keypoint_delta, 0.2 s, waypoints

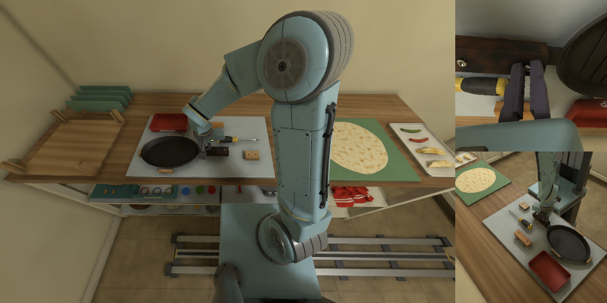R -90 519 364, -1 100 -1, -96 -1 -27, 8. Camera 590, 0 83 55, 100 0 0

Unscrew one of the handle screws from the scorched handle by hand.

R501499497488501508512501496
